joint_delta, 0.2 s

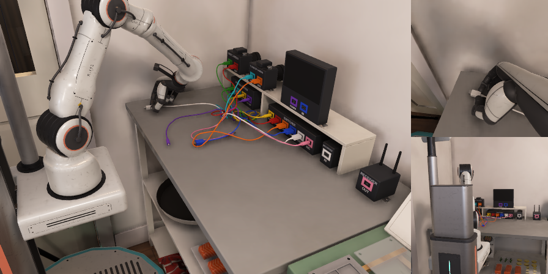R joints -23 25 108 37 71 -100, 415 365 857, -48 10 -87, 20 98 0, 2, tips 25 49 153, 26 83 155, 9 61 101, -14 57 90, -30 56 81. Torso joints 436. Base. Camera 55 -946 1504, 36 78 -51, 91 -42 -1

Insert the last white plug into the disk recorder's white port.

R500497500497503503498t501509497i502490496m500500495r500500496l501501497 B500500500
